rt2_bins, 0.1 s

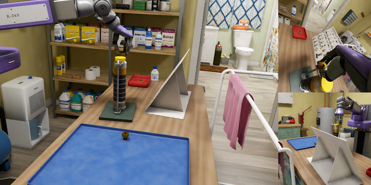R 619 266 285, -1 -1 -100, 71 71 -1, 20, tips 14 30 122, 24 64 123, 6 65 123, -9 30 71, -16 30 61. Base. Camera 908 -838 503, -17 92 -34, 98 19 5

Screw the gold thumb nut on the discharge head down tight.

0 128 128 128 129 128 87 243 128 128 128 128 127 128 128 128 128 128 128 127 127 128 127 128 128 128
